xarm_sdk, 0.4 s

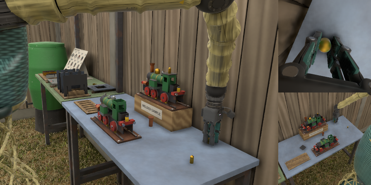R 765 -475 23, 0 0 -100, -100 2 0, 25. Base. Camera -166 -903 484, 71 65 -26, 68 -73 2
arm.set_servo_cartesian([764.8, -475.0, 22.6, -179.7, 0.1, -91.4])
arm.set_gripper_position(187)
base.move(0.0, 0.0, 0.0)

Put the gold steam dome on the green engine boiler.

arm.set_servo_cartesian([764.8, -475.3, 60.2, -179.7, 0.1, -91.4])
arm.set_gripper_position(105)
